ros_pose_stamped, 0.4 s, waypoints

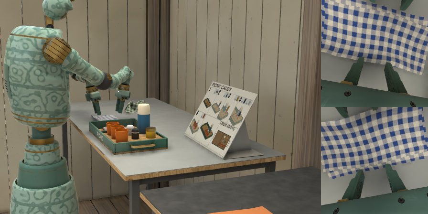R 447 102 56, -21 0 -98, -2 100 1, 45. L 322 99 56, 20 0 -98, 1 -100 0, 44. Base. Camera -256 -2318 556, 36 91 -19, 93 -37 0
right_pose: {position: {x: 0.4467, y: 0.1024, z: 0.0562}, orientation: {x: 0.012, y: -0.995, z: -0.003, w: 0.104}}
right_gripper: {position: 0.0451}
left_pose: {position: {x: 0.3221, y: 0.0994, z: 0.0559}, orientation: {x: 0.995, y: 0.007, z: 0.101, w: 0.001}}
left_gripper: {position: 0.0443}
base: {forward: 0.0000, left: 0.0000, turn_left: 0.000}

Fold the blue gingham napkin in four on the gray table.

right_pose: {position: {x: 0.4416, y: 0.1072, z: 0.0187}, orientation: {x: 0.011, y: -0.995, z: -0.002, w: 0.104}}
left_pose: {position: {x: 0.3293, y: 0.1044, z: 0.0199}, orientation: {x: 0.995, y: 0.007, z: 0.101, w: 0.001}}
base: {forward: 0.0000, left: 0.0001, turn_left: 0.000}
